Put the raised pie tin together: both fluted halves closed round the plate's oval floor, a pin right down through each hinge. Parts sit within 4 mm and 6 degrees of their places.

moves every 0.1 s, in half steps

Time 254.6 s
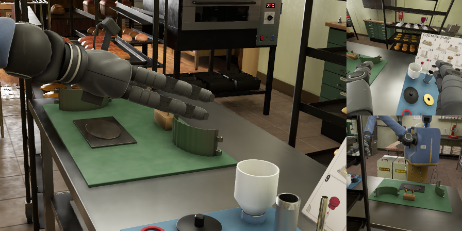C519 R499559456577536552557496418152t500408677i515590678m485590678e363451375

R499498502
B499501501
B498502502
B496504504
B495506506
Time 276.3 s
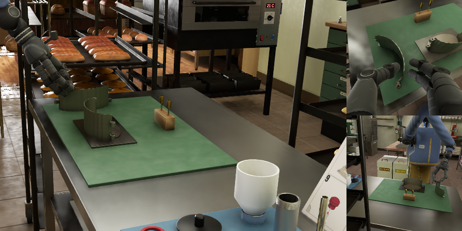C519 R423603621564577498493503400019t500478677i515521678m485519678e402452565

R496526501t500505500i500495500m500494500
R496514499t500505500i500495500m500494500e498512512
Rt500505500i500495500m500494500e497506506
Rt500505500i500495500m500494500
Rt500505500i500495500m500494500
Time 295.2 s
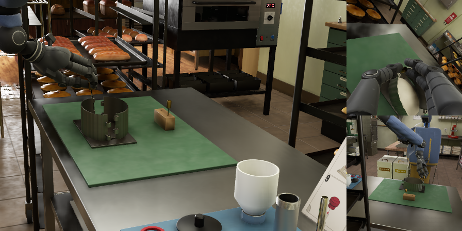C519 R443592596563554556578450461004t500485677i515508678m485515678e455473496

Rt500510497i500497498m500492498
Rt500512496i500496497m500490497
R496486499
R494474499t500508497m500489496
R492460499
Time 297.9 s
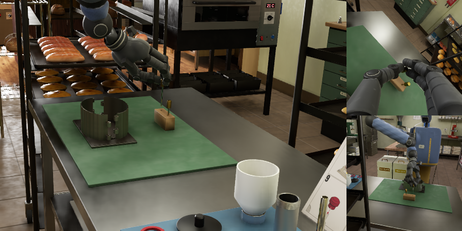C519 R495589600562564546578456455000t500489676i515505675m485515679e461486463

R496500501498500498500
R493502503495500495500
R493506503493500493500m500488495
R493506503493500493500
R493504503495500495500
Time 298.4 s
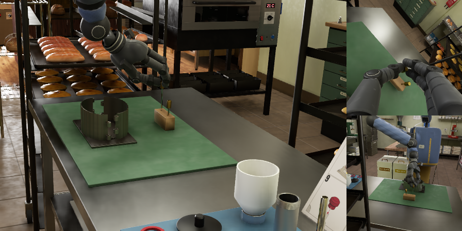C519 R495591600564563543576451457000t500489676i515505675m485514678e461486468

R493500503496500497500
hold
hold
hold
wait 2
R498500502
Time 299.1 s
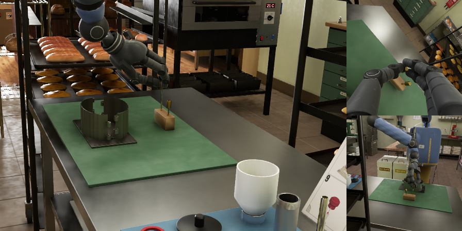C519 R494591601565563542576450458000t500489676i515505675m485514678e461485470

R500502502502500502500
R500504500
R498504500
hold
hold
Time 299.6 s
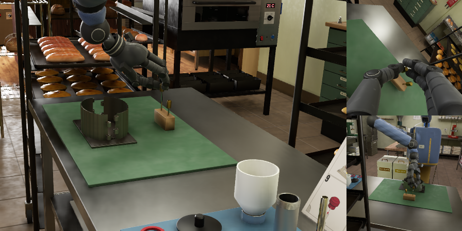C519 R495593601564564543576451458000t500489676i515505675m485514678e461486469

hold
hold
hold
R498496500
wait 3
R498506502
R498518502
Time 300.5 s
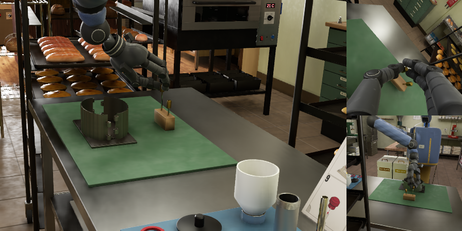C519 R495594601564564543576451458000t500489676i515505675m485514678e462487469

R498528502
R498532500e506518501
R496526499e506518503
R496516499e504514499
R496506501e505512497
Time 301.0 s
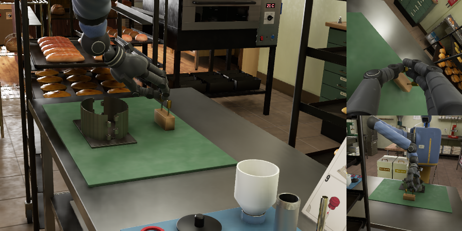C519 R495601601564564543576451458000t500489676i515505675m485514678e463490471

hold
hold
hold
Rt500505498m500491497
Rt500502499m500497499
R498494500t500499500i500501500m500501500
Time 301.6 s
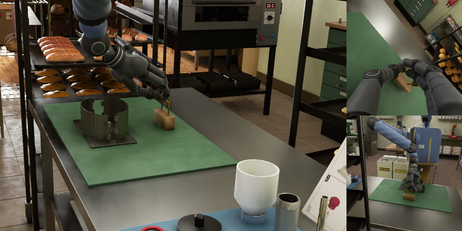C519 R495601601564564543576451458000t500488677i515504675m485515679e463491471

R498490500t500498500i500503500m500502500
R496482501t500497500i500504501m500503500
R492474501t500496500i500505501m500504500
R477466494501496504500t500488500i500515502m500511500
R456464484502492511500t500485500i500519502m500512499
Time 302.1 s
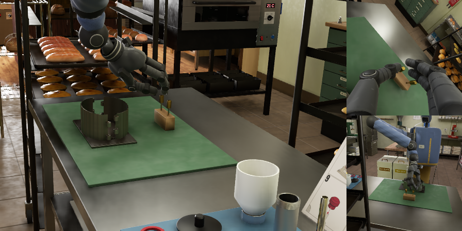C519 R492596600562565544578453459018t500478677i515515677m485523679e462488468

R431472474506486515500t500489500m500508500
R414484469507482519500i500509501m500503500e491510409
R406494468508480522500e491522407
R404496469508480522500t500499500e490524405
R402498467508480522500i500501500
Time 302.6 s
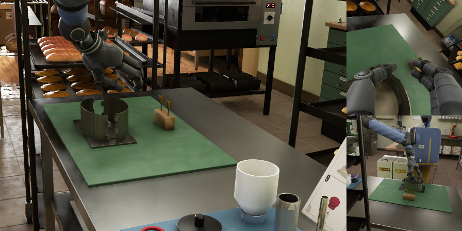C519 R469593592543570557590470469035t500470677i515527678m485529679e459490448

R404498467507478521500i500501500
R412496471507480521500
R419496474507482519500e486532427
R429498478505484517500e486526439
R440498482506486515500e487526447
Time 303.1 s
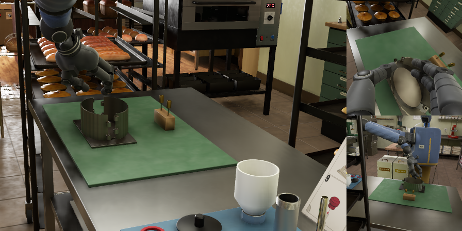C519 R448593585521572566598487483036t500470677i515528678m485529679e456496430

R452498486504490513500
R464496488503492509500
R473498493503494507500
R482498497501496504500
R490498498
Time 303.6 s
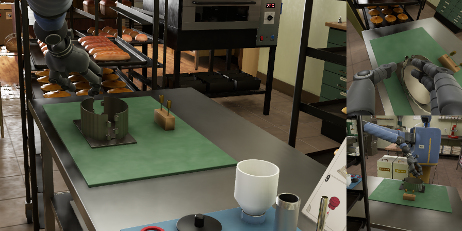C519 R440593583513572569599493488036t500470677i515528678m485529679e455500423

hold
hold
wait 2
R498508502t500505500i500495500m500494500
R498522502502500500500
R496538501t500505500i500495500m500494500
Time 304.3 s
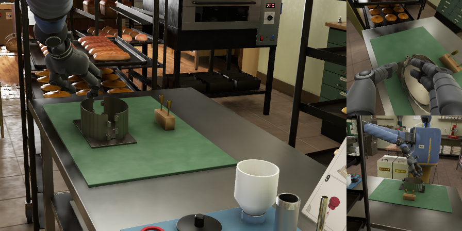C519 R440595583513571569599494488029t500473677i515525678m485525679e455501423

R496548499t500505500i500495500m500494500e507532497
R498548502t500505500i500495500m500494500
R498540502t500505500i500495500m500494499
R496526499t500505500i500495500m500494499
R496514499t500505500i500495500m500494500
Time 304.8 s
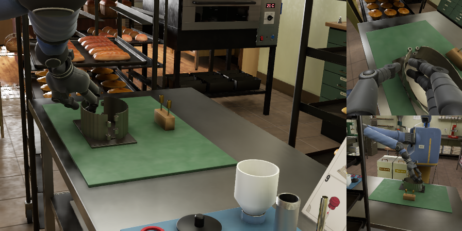C519 R440606583513571569599494488014t500481677i515518678m485516678e457508425

Rt500505500i500495500m500495500
R498500502t500505500i500495500m500495500
Rt500505500i500495500m500495500
Rt500505500i500495500m500495500
Rt500500499i500495500m500500499
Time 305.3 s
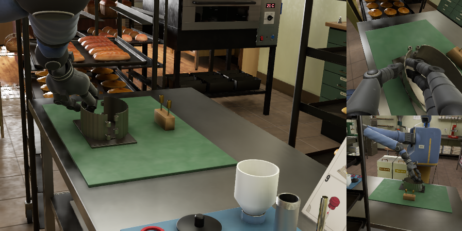C519 R440607583513571569599494488002t500487677i515511678m485511679e457509425

Rt500505498i500497499m500496498
Rt500513494i500492496m500490495
Rt500521490i500487493m500484493
Rt500521489i500485492m500483492
Ri500485493
Rt500520490
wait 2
R502496500500498500500
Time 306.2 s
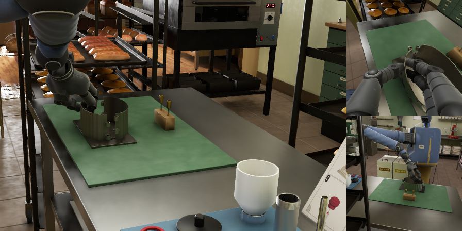C519 R440608583513571569599494488000t500489676i515509678m485509678e457509425

R506496499500496500500
R508496501500496500500
R508498503
R504498503
hold
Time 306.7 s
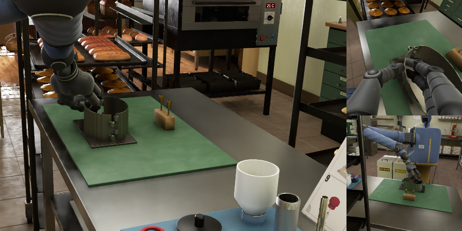C519 R442608583511571569599494490000t500489676i515509678m485509678e457509424

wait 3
Rt500510496i500492497m500492497
R496494501t500501500i500499500m500499500
Rt500499500i500501500m500501500
R498492500t500498500i500503500m500503500
R498484500t500497499i500504499m500504499
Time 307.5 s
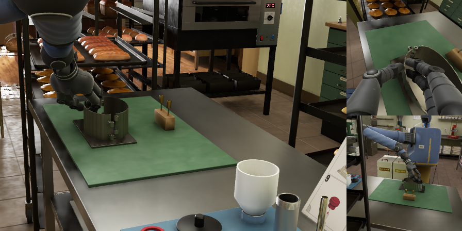C519 R442607583511571569599494490003t500486677i515512678m485512678e457509424

R498472500t500492499i500508499m500508499
R505454495t500484500i500515500m500516500e487474484
R520440489498504502500i500514501e482466477
R545448475493510503500
R569468461491514505500
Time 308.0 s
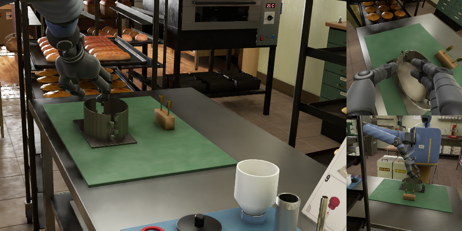C519 R449595579513573567599495486035t500470677i515528678m485528678e454503419

R578480457491514505500
R574486458491514505500e483494469
R565488464491512505500
R554490471491512503500
R542490477494510501500
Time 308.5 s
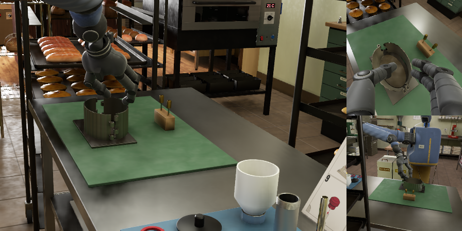C519 R467593569517578560597499475036t500470677i515528678m485528678e450501412

R532490481496508501500
R523494486
R512496492498502500500
R504496499498502500500
hold
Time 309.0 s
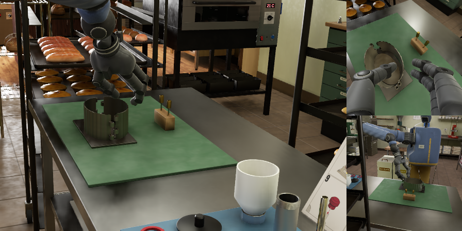C519 R472592566518579558596499472036t500470677i515528678m485528678e449501410

hold
R496498499
hold
hold
hold
R498508502t500504500i500495500m500496500
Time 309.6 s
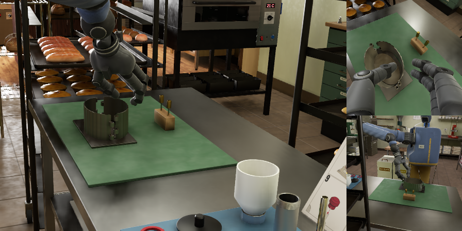C519 R472592566518579558596499472036t500470677i515528678m485528678e449501411

R498522502t500505500m500495500e502508500
R498538502t500505500i500494500
R498546502t500505500i500494500m500495500
R498548500t500505500i500495500m500495500
R498540500t500505500i500494500m500495500
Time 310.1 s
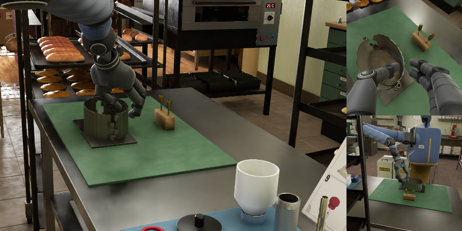C519 R472603566518580558596499472021t500477677i515520678m485521678e451505412

R496526499t500505500i500494500m500495500
R496514499t500505500i500494500m500495500
R496504501t500505500i500494500m500495500
Rt500505500i500494500m500495500
Rt500505500i500494500m500495500
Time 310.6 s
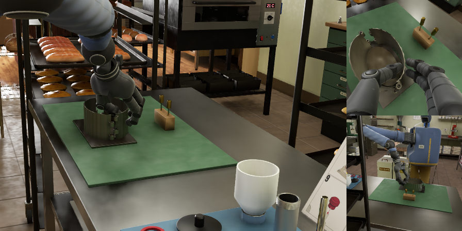C519 R472607566518579558596499472005t500485677i515512678m485514678e451507413

Rt500505500i500495500m500495500
Rt500505500i500499499m500495500
Rt500503498i500496498m500498499
Rt500510494i500489495m500493496
Rt500517491i500483493m500487494
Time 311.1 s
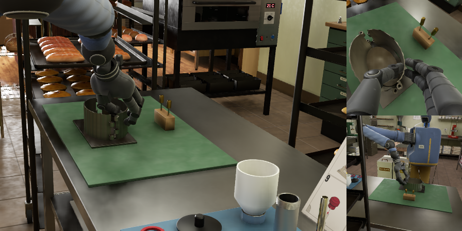C519 R472607566518579558596499472000t500489677i515510679m485510678e451507413

Rt500520490i500482492m500486493
hold
hold
R492496497
R489496494m500487494
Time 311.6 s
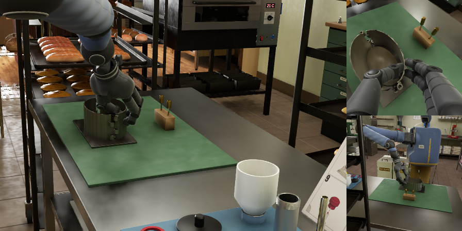C519 R471607565518579558596499472000t500490676i515508678m485509677e451507412

R489496494
R490496496
R492496499e498498500
hold
hold
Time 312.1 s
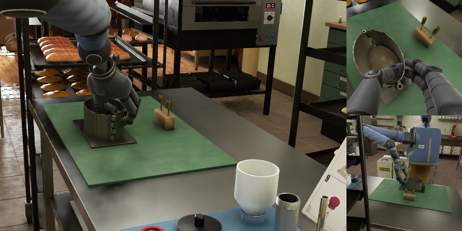C519 R470607565518579558596499472000t500490676i515508678m485509677e451506411

R498498500500502500500
hold
hold
hold
R494498499
R492498499502500500500
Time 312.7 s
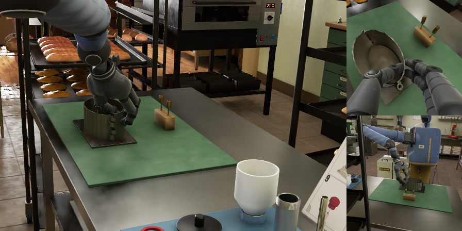C519 R470607564518579558596499471000t500490676i515508678m485509677e451507411

R492498497
R492498497
hold
R496498501
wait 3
Rt500510495i500491496m500493497
R498496502t500501500i500499500m500499500
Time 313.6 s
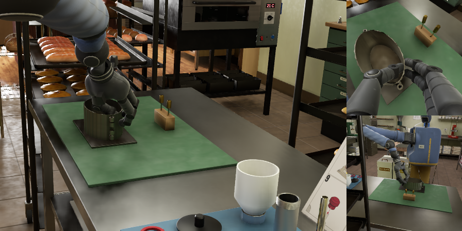C519 R469607564518579559596499471000t500489676i515508678m485509677e450507410

R498494502t500499500i500501500m500501500
R498492502t500498500i500503500m500503500
R496484499t500497499i500504499m500504499
R498470502500500498500t500492500i500510500m500508500
R504450511501500496500t500483501i500517500m500516501
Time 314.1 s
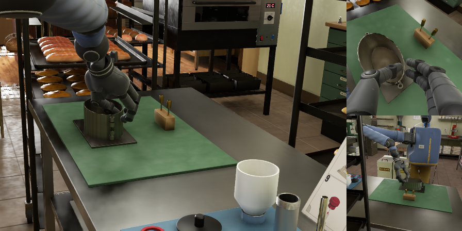C519 R469603564519579559596499471011t500482676i515516678m485516677e450507410

R512440524499502492500t500486501i500515500e503468521
R528450549499504484500e516458551
R542468574498504475500m500504500
R550482586497504471500
R552486586497504471500
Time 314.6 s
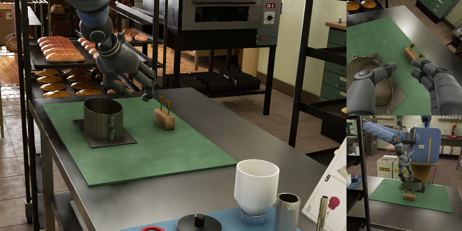C519 R480594580534575556593481469035t500470677i515528678m485528678e455497426

R547486579498504473500e527480594
R543486572498504473500
R538486563500504476500
R531490554499504480500
R525494543499504484500
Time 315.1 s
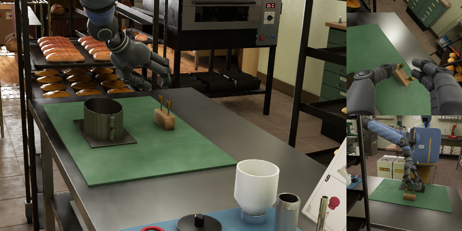C519 R492592597550568554586462467035t500470677i515528678m485528678e460492448

R519494534500502488500
R510494522501502492500
R506494513501502494500
Re501498508
hold
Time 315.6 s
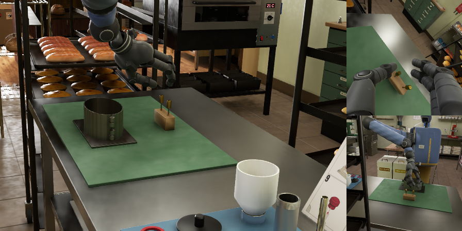C519 R495591602555565553584458465035t500470677i515528678m485528678e461491455

hold
hold
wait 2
R498504500t500505500i500496500m500496500
R498514500498500500500i500495500m500495500
R500526500t500506500m500495500
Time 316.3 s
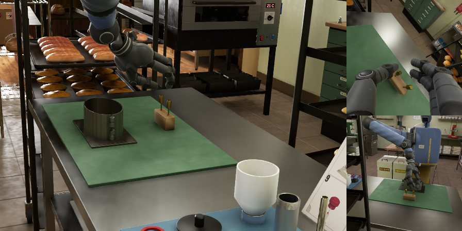C519 R495593601555565553584457466027t500475677i515525678m485525678e462492456

R498536500t500506500i500495500m500495500
R498536500t500505500i500495500m500495500
R496528499t500505500i500495500m500495500
R496516501t500505500i500495500m500495500
R496510501t500505500i500495500m500495500
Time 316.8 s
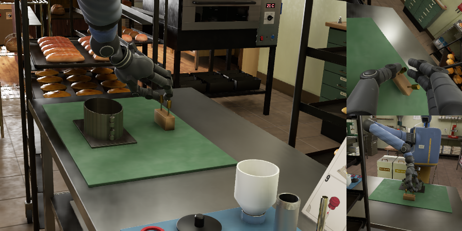C519 R495601601555565553584457466012t500483677i515518678m485517678e463497457

Rt500505500i500495500m500495500
Rt500505500i500495500m500495500
Rt500503500i500495500m500498500
Rt500500499i500495500m500500499
Ri500495500m500500499
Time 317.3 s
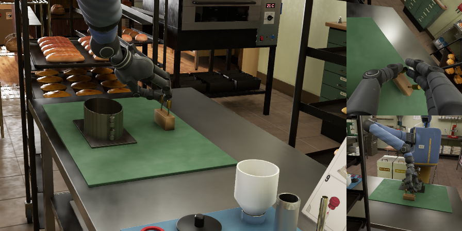C519 R495602601555565553584457466005t500486677i515510678m485516678e463497457

Rt500503499i500499500m500497499
Rt500507498i500498499m500494499
Rt500511496i500496497m500492497
Rt500511496i500495497m500490497
Rt500509496m500490496
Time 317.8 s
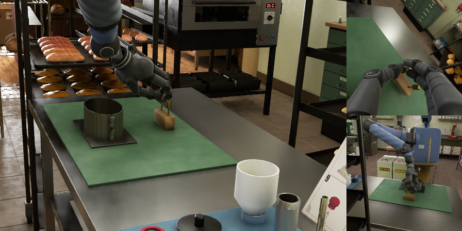C519 R495602601555565553584457466000t500489676i515505675m485516679e463497457

R498494502m500489496
R498484502
R496468499
R496448499e492474488
R494432499e488466488
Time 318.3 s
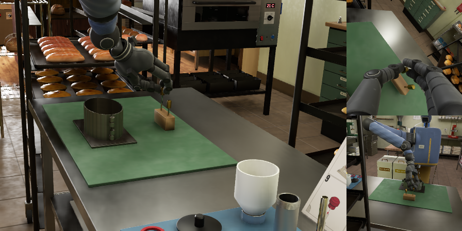C519 R495594601555565553584457466000t500489676i515505675m485516679e462494456

R486424500e486462487
R474428500500498498500e486466487
R443444498
R410468495502496498500
R392482492504496499500
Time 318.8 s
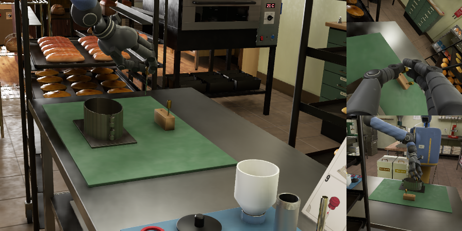C519 R481581600554563555584457467000t500489676i515505675m485516679e459485454

R390488491504496499500e492478509
R390490493502496498500
R392490494502496500500
R402492493502496500500
R416494494502496498500e493478527
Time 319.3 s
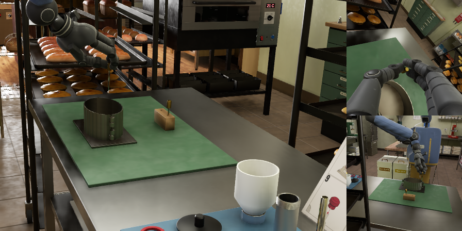C519 R455578598553561559585457468000t500489676i515505675m485516679e457477460

R434502495t500507498
R452508498502498500500
R474512500
R488512500
R496508501
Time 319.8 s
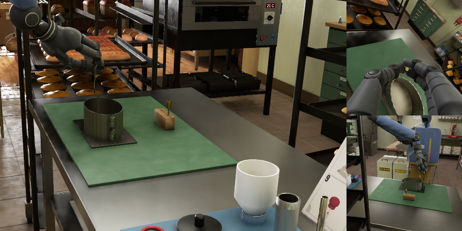C519 R446581598552560561585457469000t500489677i515505675m485516679e456475466

hold
hold
hold
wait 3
R494500501496502497500
R492504501493502493500
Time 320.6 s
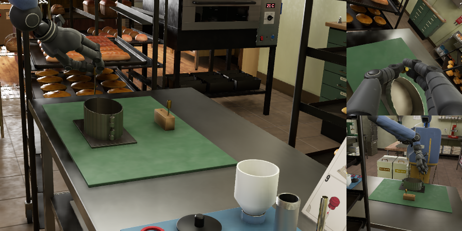C519 R446581597553560560585457469000t500489677i515505675m485516679e456475468

R491504505493500493500
R493502503495500493500
R496500499
hold
hold
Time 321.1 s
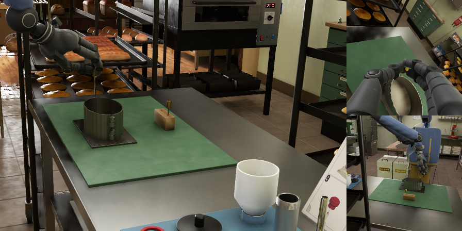C519 R446583598555560558583452471000t500489677i515505675m485516679e455472474

hold
hold
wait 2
R496498501
hold
Rt500507497m500488495
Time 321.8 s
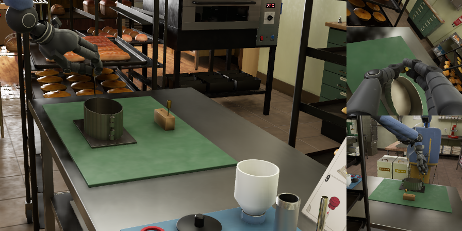C519 R446583598555560558583452471000t500489677i515505675m485516679e455472475

R496498501
hold
hold
R498498502
R498500502
R498502502
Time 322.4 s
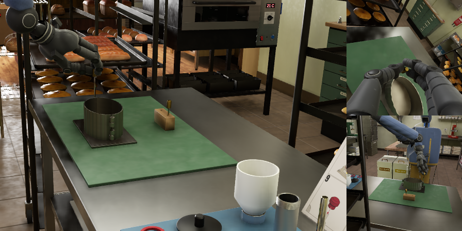C519 R446583598555560558583452471000t500489677i515505675m485515678e455472475

R498504502
R498506502
hold
R496500501
hold
R496498499
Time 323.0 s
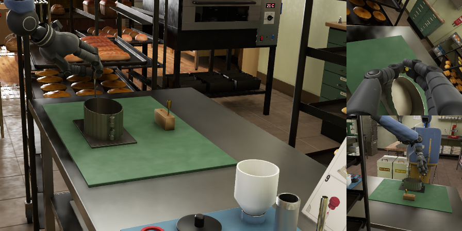C519 R446585598555560558583452471000t500489677i515505675m485515678e456474476

hold
hold
hold
R498502502
R498508502
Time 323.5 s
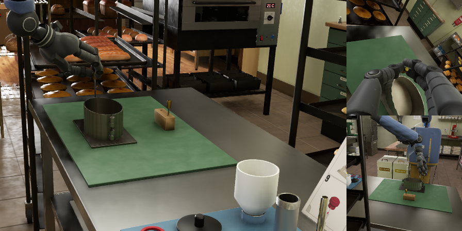C519 R446585598555560558583452471000t500489677i515505675m485515678e456474476

R496512501e506512501
R496512501
R496512501
R496516499
R496518499
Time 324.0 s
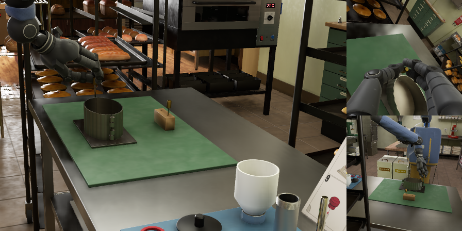C519 R446590598555560558583452471000t500489677i515505675m485515678e458476477

R496522499
R496522501
R496524501
R496524501
R498522500
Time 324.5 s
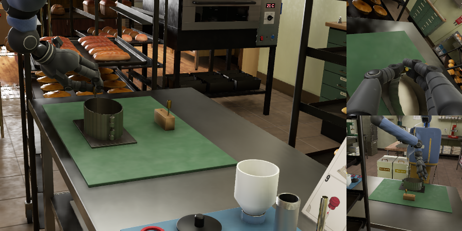C519 R446597598555560558583452471000t500489677i515505675m485515678e460482479

R498516500
R496512501e507518497
R496504501e503508496
hold
hold
Rt500505498m500491497
